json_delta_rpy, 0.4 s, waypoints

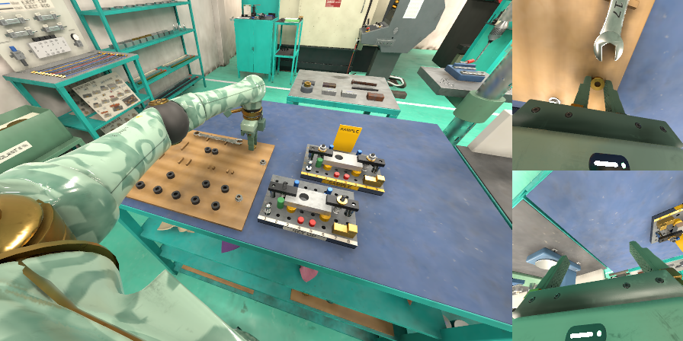R 533 -305 1059, 48 0 -87, 0 100 1, 110. L 636 366 883, 0 0 -100, 97 26 0, 25. Base. Camera 156 44 1323, 59 38 -71, 54 -84 0

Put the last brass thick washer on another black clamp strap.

{"right": {"position": {"x": -0.1, "y": 0.0, "z": -0.3}, "rotation": {"roll": 0.0, "pitch": 0.9, "yaw": 0.1}}, "left": {"position": {"x": -3.5, "y": -5.3, "z": 40.7}, "rotation": {"roll": 0.4, "pitch": 0.1, "yaw": 0.1}, "grip": 0.00}, "base": {"forward": 0.2, "left": 0.1, "turn_left": 0.0}}
